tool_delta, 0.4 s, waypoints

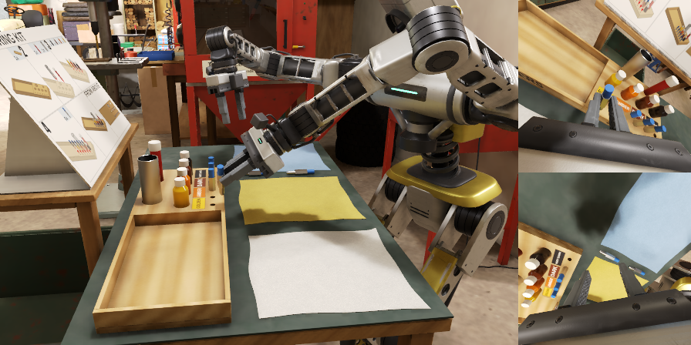R -71 290 1126, 16 98 -14, 67 0 74, 51. L -76 342 827, -82 57 -9, -30 -30 90, 16. Base. Camera 453, 0 37 93, 100 1 0

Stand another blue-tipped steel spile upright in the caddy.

R500500500 L503507511495503530484 B500500500
